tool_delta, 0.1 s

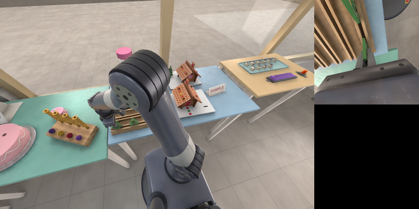R -256 585 289, 0 100 0, 24 0 -97, 8. Base. Head -14 53. Camera 668, 0 80 60, 100 0 0

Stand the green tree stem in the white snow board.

R508500458500500500497 B500500500
